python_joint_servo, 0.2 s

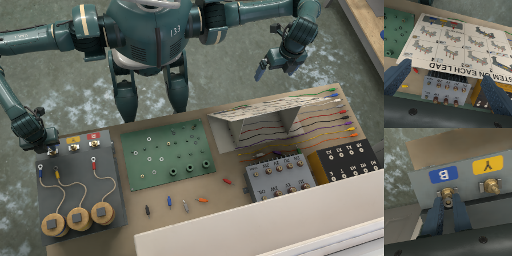R joints 101 93 -106 117 -92 86 -157, 333 -433 921, 0 1 -100, -2 100 1, 15. L joints 148 71 -112 110 -60 115 -138, 330 349 1182, 0 0 -100, 0 100 0, 110. Torso joints 380. Base. Camera 763 -141 1987, -35 20 -92, 25 96 11
right.servo_j([1.765, 1.630, -1.844, 2.051, -1.610, 1.504, -2.737])
right.gripper.move(0.015)
left.servo_j([2.591, 1.233, -1.954, 1.913, -1.050, 2.008, -2.407])
left.gripper.move(0.110)
torso.move(0.380)
base.move(0.000, 0.000, 0.000)

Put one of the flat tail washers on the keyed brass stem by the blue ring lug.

right.servo_j([1.750, 1.627, -1.853, 2.048, -1.620, 1.482, -2.735])
right.gripper.move(0.011)
